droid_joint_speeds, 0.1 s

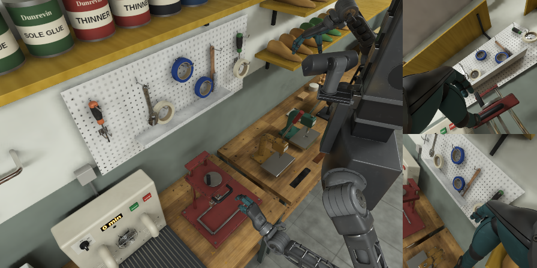R joints 47 117 15 113 -55 100 -152, 256 -381 815, 0 0 -100, 100 0 0, 96, tips 15 -12 123, 21 106 124, 4 106 125, -13 107 122. L joints -45 30 -2 129 12 27 8, 381 199 351, 86 -38 -34, -32 13 -94, 45, tips 15 -16 124, 24 -77 125, 6 -76 125, -10 -40 66. Torso joints 616. Base. Camera 255 823 1366, 31 -66 -68, -92 -38 -5

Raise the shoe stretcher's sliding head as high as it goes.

done
